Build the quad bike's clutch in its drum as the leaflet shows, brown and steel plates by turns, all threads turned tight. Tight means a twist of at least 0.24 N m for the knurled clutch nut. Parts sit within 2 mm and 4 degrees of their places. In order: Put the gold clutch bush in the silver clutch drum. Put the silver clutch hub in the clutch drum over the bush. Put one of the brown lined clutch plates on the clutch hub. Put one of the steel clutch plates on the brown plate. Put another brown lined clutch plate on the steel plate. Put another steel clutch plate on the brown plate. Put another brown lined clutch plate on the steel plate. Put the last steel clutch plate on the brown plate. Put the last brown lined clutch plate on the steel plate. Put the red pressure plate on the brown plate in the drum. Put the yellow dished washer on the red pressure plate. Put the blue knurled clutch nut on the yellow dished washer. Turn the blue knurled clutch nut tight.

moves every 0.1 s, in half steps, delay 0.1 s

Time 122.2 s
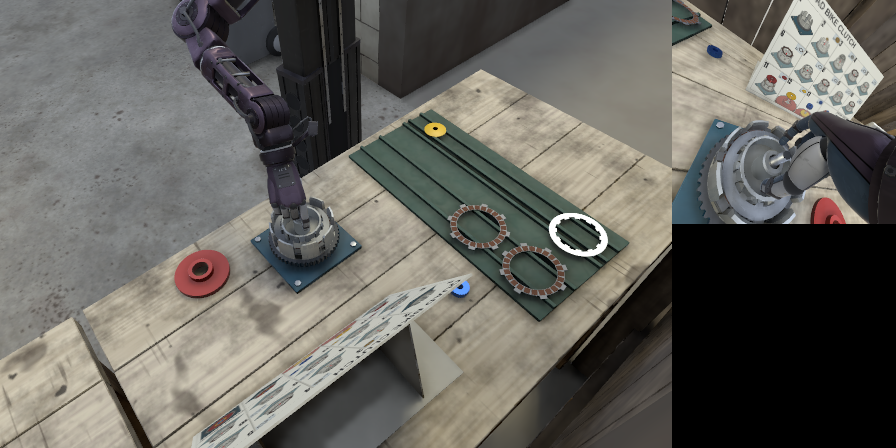C551 R471670393502600500525499403031t513507605i517567605m505534554r492532550l482532546e427613469

R573438505502498497500
R604462505503496495500
R618484505503496495500e540502442
R622498507e550508437
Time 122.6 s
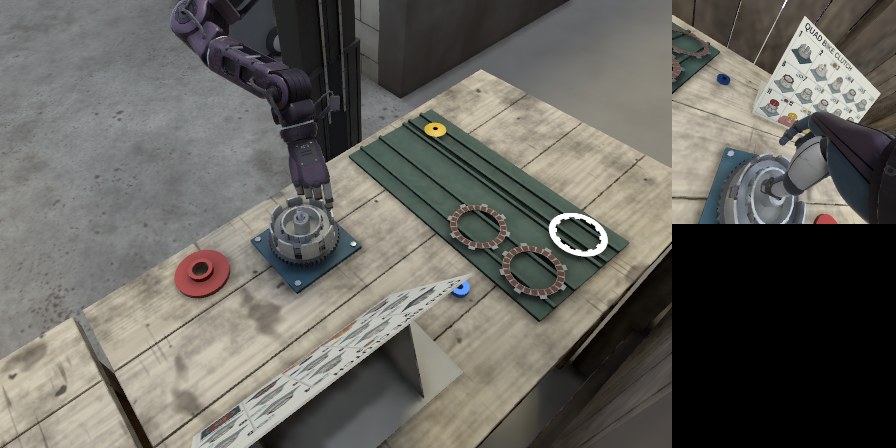C551 R486660394504600501527500404031t513507605i517567605m505534554r492532550l482532546e428611464

R623504508500498496500
R622510510500498496500
R620514509500498496500
R620520509502498497500
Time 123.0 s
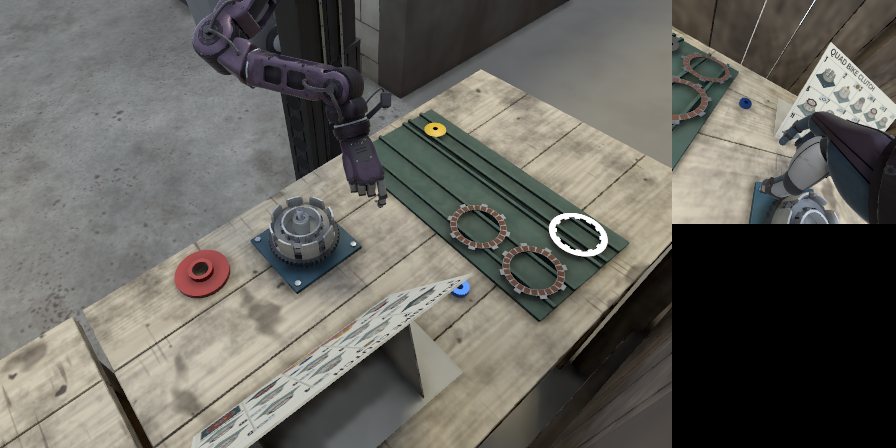C551 R510661395506600502528500404031t513507605i517567605m505534554r492532550l482532546e440614452

R623524508503498495500
R620528509502498494500
R620532509500498496500
R617538511500498496500
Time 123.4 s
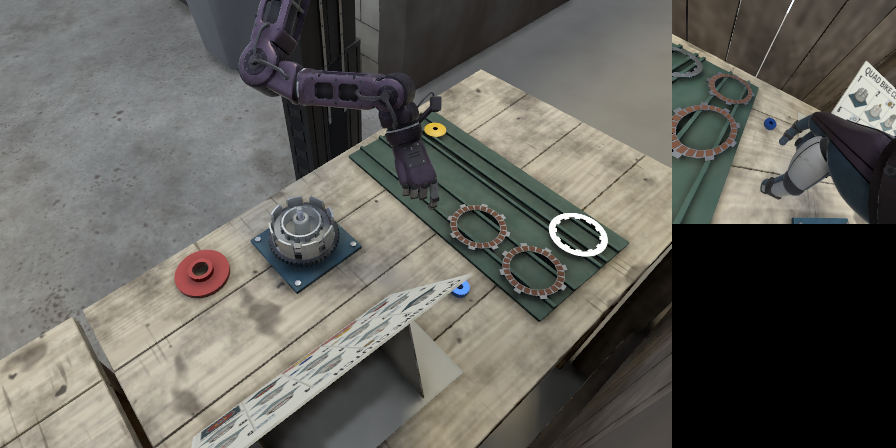C551 R534666396509600504529501404031t513507605i517567605m505534554r492532550l482532546e459625448

R615546510500496496500
R605560511500496496500
R593570508500498496500
R565572506502498494500
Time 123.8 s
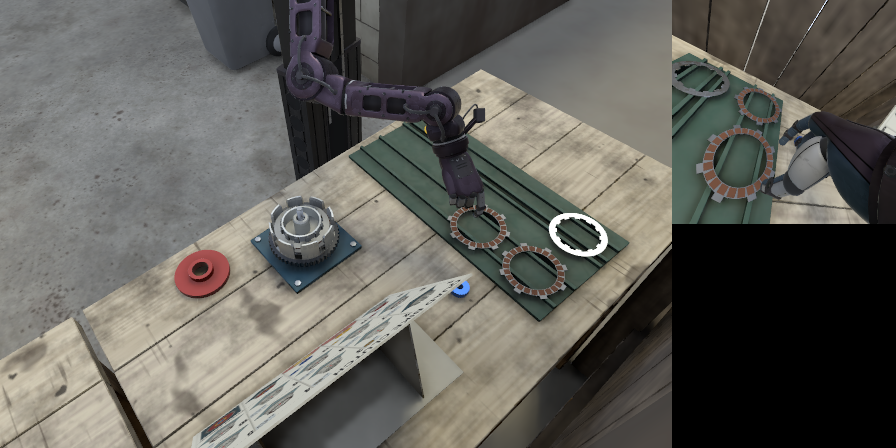C551 R556676398511599505531501405031t513507605i517567605m505534554r492532550l482532546e481633449

R537564505
R511540505
R501518503
hold
